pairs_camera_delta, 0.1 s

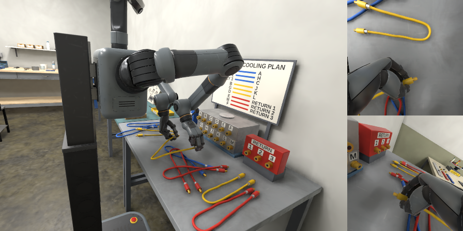R 117 157 850, 10 94 32, 40 25 -88, 9, tips 17 35 122, 25 62 124, 6 60 124, -14 43 56. L 10 118 968, 69 71 -14, 58 -66 -47, 7, tips 16 -37 122, 25 -62 124, 6 -59 124, -14 -43 57. Base. Camera 1279, 8 -95 -30

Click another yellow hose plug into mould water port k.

R: position x=+2 y=-8 z=-1 rotation rx=+1.0 ry=+0.5 rz=-1.4 grip=-9 thumb thumb_x=+2 thumb_y=+18 thumb_z=-7 index index_x=-1 index_y=-12 index_z=-4 middle middle_x=+0 middle_y=-7 middle_z=-3 ring ring_x=+0 ring_y=+0 ring_z=+0 | L: position x=+2 y=-11 z=-1 rotation rx=+2.0 ry=+0.6 rz=-1.3 grip=-7 thumb thumb_x=+5 thumb_y=-28 thumb_z=-13 index index_x=-2 index_y=+18 index_z=-7 middle middle_x=+0 middle_y=+15 middle_z=-8 ring ring_x=+0 ring_y=+0 ring_z=+0 | base forward=+0 left=+0 turn_left=+0.0
